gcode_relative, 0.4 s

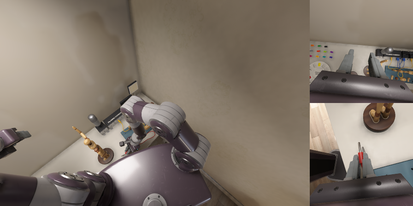R 251 91 62, -12 53 -84, 96 28 4, 12. L 323 423 477, 54 22 -82, 38 -93 0, 40. Base. Camera 9 -23 923, 54 -20 -82, -34 -94 0

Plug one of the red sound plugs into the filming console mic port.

T1 G91 G1 X54.1 Y43.1 Z11.4 A-0.9 B-5.3 C-25.7 S0.2
T2 G91 G1 X-0.1 Y0.3 Z-0.1
